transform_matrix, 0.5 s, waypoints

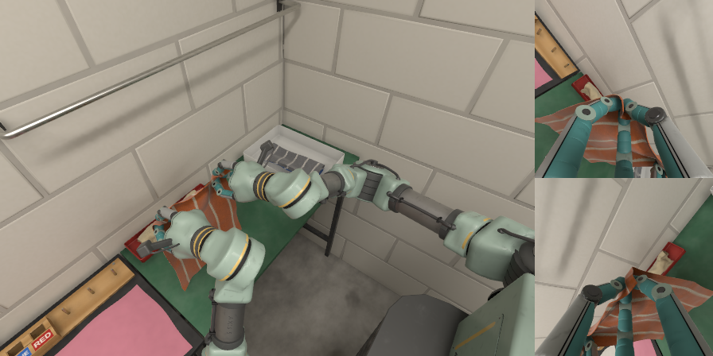R 668 -87 1136, 94 0 -35, -35 0 -94, 1, tips 0 -3 148, 8 7 148, -8 8 148. L 668 80 1135, 94 1 -34, 34 0 94, 0, tips 0 4 148, 8 -7 148, -9 -4 147. Base. Camera 260 215 1625, 45 -53 -72, -78 -62 -3
right matrix: 0.004 -0.348 0.938 0.668 -1.000 -0.002 0.003 -0.087 0.001 -0.938 -0.348 1.136; gripper: 0.001; thumb: 0.000 -0.003 0.148; index: 0.008 0.007 0.148; middle: -0.008 0.008 0.148
left matrix: -0.007 0.343 0.939 0.668 1.000 0.000 0.008 0.080 0.003 0.939 -0.343 1.135; gripper: 0.000; thumb: 0.000 0.004 0.148; index: 0.008 -0.007 0.148; middle: -0.009 -0.004 0.147
base: 0.000 0.000 0.000

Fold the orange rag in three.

right matrix: 0.004 -0.348 0.938 0.662 -1.000 -0.002 0.004 -0.087 0.000 -0.938 -0.348 1.126; gripper: 0.016; thumb: 0.000 0.016 0.136; index: -0.014 -0.008 0.131; middle: 0.014 -0.007 0.132
left matrix: -0.007 0.341 0.940 0.661 1.000 0.000 0.008 0.080 0.003 0.940 -0.341 1.124; gripper: 0.018; thumb: 0.000 -0.016 0.136; index: -0.014 0.009 0.131; middle: 0.014 0.008 0.131
